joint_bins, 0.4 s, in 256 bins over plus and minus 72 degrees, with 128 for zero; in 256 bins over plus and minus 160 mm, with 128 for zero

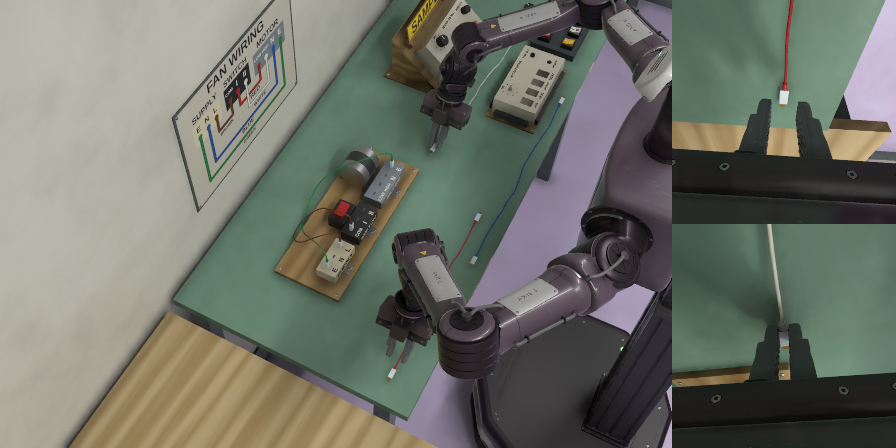R joints 86 46 -103 85 -59 12 44, 543 -181 29, 4 34 -94, -100 7 -2, 8. L joints 115 64 -136 120 -80 -14 -127, 371 381 55, 0 34 -94, -100 1 1, 22. Torso joints 699. Base. Camera 88 1097 1667, 28 -48 -83, -88 -48 -2

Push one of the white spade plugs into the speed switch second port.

134 148 128 167 150 102 109 0 128 128 128 128 128 128 128 52 128 128 128 128
